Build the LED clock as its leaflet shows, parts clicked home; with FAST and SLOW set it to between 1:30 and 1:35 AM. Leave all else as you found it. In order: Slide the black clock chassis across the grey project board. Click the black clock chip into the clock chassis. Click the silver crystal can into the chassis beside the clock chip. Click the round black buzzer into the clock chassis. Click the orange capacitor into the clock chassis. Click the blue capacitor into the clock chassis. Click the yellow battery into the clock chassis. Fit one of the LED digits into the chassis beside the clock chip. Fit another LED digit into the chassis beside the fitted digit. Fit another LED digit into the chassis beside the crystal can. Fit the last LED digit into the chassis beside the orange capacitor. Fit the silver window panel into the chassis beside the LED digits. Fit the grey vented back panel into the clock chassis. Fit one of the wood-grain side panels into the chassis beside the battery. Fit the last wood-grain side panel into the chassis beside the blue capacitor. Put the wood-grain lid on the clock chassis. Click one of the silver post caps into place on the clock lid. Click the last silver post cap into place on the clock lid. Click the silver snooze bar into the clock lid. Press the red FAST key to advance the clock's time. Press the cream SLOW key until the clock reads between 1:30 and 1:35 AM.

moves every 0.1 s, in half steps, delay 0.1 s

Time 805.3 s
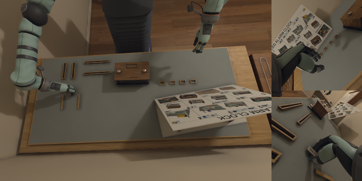C575 R401661296500600500599500485021t512522605i520556605m506556606e384604367 L563633338500600500505500600021t513478605i520444606m505444605e610564416

Rt500505500i500495500m500494500
Rt500505500i500495500m500494500
Rt500502499i500499500m500498499
Rt501507498i500498499m499497498
Rt501510496i499497498m499496497
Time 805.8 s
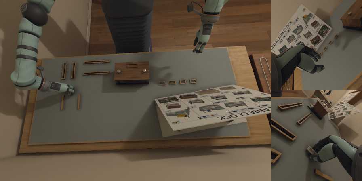C575 R401661296500600500599500485013t512525605i520552606m506551606e384603367 L563633338500600500505500600021t513478605i520444606m505444605e610564416

Rt501509497
Rt501509498i499495499
Rm500495499
hold
hold
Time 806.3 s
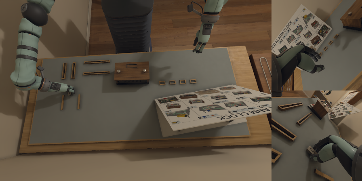C575 R401661296500600500599500485012t513527605i520551606m505551606e384604367 L563633338500600500505500600021t513478605i520444606m505444605e610564416

hold
hold
R501486502
R501474502500504500500
R503460505500510500500e472482512
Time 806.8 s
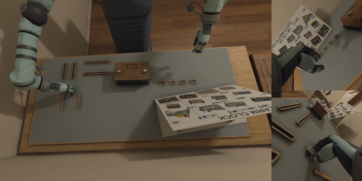C575 R401659295500600500599500484012t513526605i520551606m505551606e384603367 L563633338500600500505500600021t513478605i520444606m505444605e610564416

R507452508500516500500e462478518
R512450509500518500500e465478519
R520452509499518498500
R525456510499518498500
R531458512502520499500
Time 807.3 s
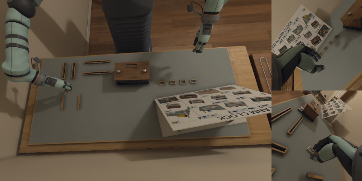C575 R404647297499600500595501469012t513526605i520551606m505551606e373597373 L563633338500600500505500600021t513478605i520444606m505444605e610564416

R539460514501522497500
R548462518499522498500
R552468520500522500500t500509497
R555472521500524500500
R562478521499526498500
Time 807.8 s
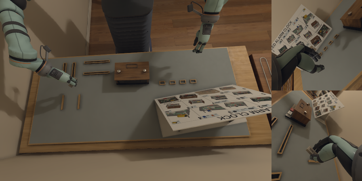C575 R417638301499600500586501449012t513527605i520551606m505551606e367591377 L563633338500600500505500600021t513478605i520444606m505444605e610564416

R570480523501528497500
R576484524501530497500
R577486526500530500500
R580490528500532500500
R586494530499534498500
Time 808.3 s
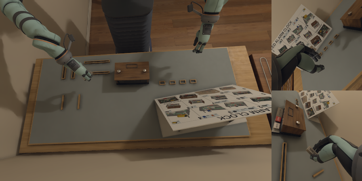C575 R439634308499600500566501425012t512527604i520551606m505551606e369586374 L563633338500600500505500600021t513478605i520444606m505444605e610564416

R589496530499534498500
R589498530502536499500
R589498530502536499500
R589496530500536500500
R589496530500536500500
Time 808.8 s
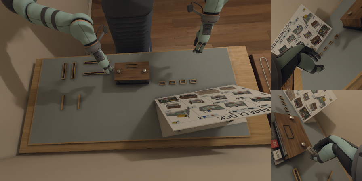C575 R462634315500600501541501409012t512527604i520551606m505551606e381585365 L563633338500600500505500600021t513478605i520444606m505444605e610564416

R588498529499536498500
R578500525499532498500
R566504523500528500500e581492476
R547514520500522500500e566498486
R529520513499516498500e544508492
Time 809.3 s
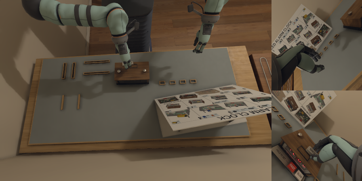C575 R484636321500600500512500401012t512527604i520551606m505551606e405584356 L564633338500600500505500600021t513478605i520444606m505444605e610564416

R513520506499510498500
R502518503
R497508502
R497502502
hold
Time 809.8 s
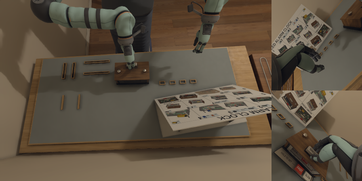C575 R486640322500600500505500400012t512527604i520551606m505551606e411586355 L563633338500600500505500600021t513478605i520444606m505444605e610564416

hold
hold
hold
hold
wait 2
R497496502
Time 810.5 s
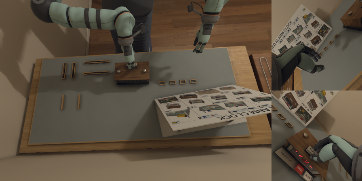C575 R487641322500600500506500400012t512527604i520551606m505551606e411586355 L564633338500600500505500600021t513478605i520444606m505444605e610564416

hold
hold
hold
R497500499497504502500
R497500499494508501500
R498500501496506500500
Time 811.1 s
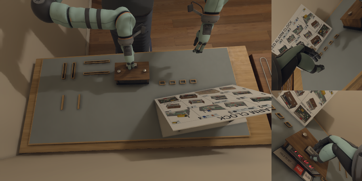C575 R486641322499600498502498400012t512527604i520551606m505551606e412586355 L564633338500600500505500600021t513478605i520444606m505444605e610564416

R498502501
R498504501
R497502502
R498500504
hold
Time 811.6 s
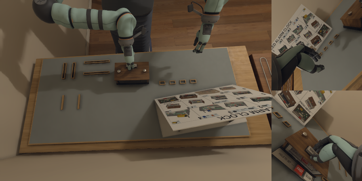C575 R486642322499600497502497400012t512526604i520551606m505551606e412587355 L564633338500600500505500600021t513478605i520444606m505444605e610564416

hold
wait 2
Rt500504499i500498499m500497499
R498498501t500501500i500499500m500499500
Rt500499500i500501500m500501500
Rt500499500i500502500m500502500
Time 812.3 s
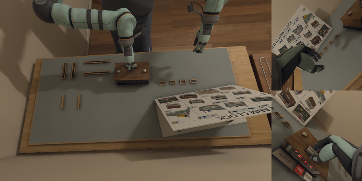C575 R486642322499600497502497400013t512525605i520551606m505551606e412587355 L564633338500600500505500600021t513478605i520444606m505444605e610564416

R497498502t500498500i500503500m500503500
Rt500497500i500503500m500503500
Rt500496500i500504500m500504500
Rt500498500m500504500
Rt501500500
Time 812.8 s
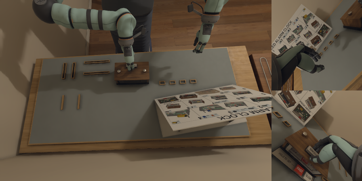C575 R486642322499600497502497400022t512521605i520556606m505556606e412587355 L564633338500600500505500600021t513478605i520444606m505444605e610564416

Rm500501499
hold
hold
R499494503
R499486503
R498480501497500499500
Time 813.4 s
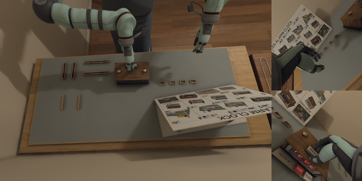C575 R486642322499600497502497400023t513522605i520557606m505557605e412587355 L564633338500600500505500600021t513478605i520444606m505444605e610564416

R497478502496500498500
R497480495495500499500
R497488480488500500500
R499496479488500500500
R499504491
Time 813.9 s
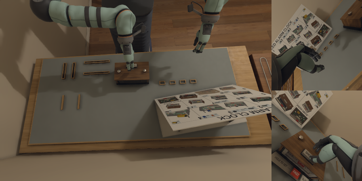C575 R486638319500600491502491400023t513522605i520557606m505557605e412586355 L564633338500600500505500600021t513478605i520444606m505444605e610564416

R499508498
R498510501
R498512504
R497516502
R497518499
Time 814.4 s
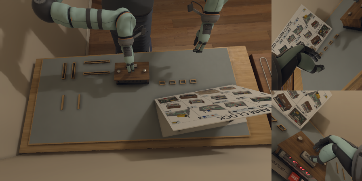C575 R486639318500599489502489401021t513523604i520557606m505557605e412587355 L563633339500600499505501600021t513478605i520444606m505444605e610564416

R497518499
R497518499t500497501
hold
R497512499
R497504499t500496501
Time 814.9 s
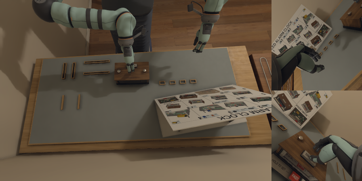C575 R486640318500600490502490401021t512524604i520557606m505557605e412587355 L563633339500600500505501600021t513478605i520444606m505444605e610565416

R497492499
R498482501 L498496501
R498472504
R497470507t500501500
R498478504
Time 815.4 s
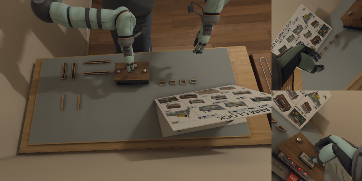C575 R486637317500599490502490401024t512520605i520557606m505557605e412585354 L564633338500600500505500600021t513478605i520444606m505444605e610565416

hold
R498496501
hold
hold
hold
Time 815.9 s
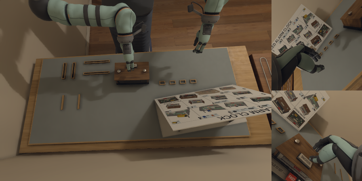C575 R486634318500599490502490401023t513521605i520557606m505557605e411584354 L564633338500600500505500600021t513478605i520444606m505444605e610564416

Rt500501500
Rt513506500i501508501m500504502
Rt533521493i502529498m500520504
Rt541536480i502549488m500548497
Rt530547467i501551477m498558485
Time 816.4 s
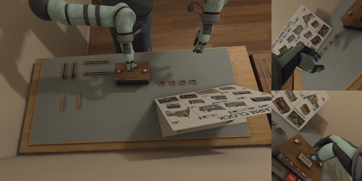C575 R486634318500599490502490401025t527528605i521568606m506564608e411584354 L564633338500600500505500600021t513478605i520444606m505444605e610564416

Rt503549462i500530482m498549477
Rt490534473i500514488
Rt491514490i500506494m499506494
Rt495501502i501501500m500492506
Rt496493509i501490509m500453519
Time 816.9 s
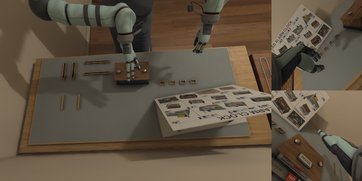C575 R486634318500599490502490401024t551586562i522618585m504627588e411584354 L564633338500600500505500600021t513478605i520444606m505444605e610564416

Rt490488513i502484513m501418498
Rt483484513i502479514m501422462
Rt483487508m499455451
Rt488492504i500489505
Rt494497499
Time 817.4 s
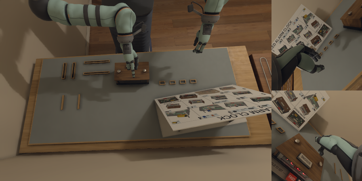C575 R486634318500599490502490401000t533570578i525598600m504534568e411584354 L564633338500600500505500600021t513478605i520444606m505444605e610564416

Rt498497501m500500494
R497494502
R498486504
R496478509t500499500
R493478523497500499500
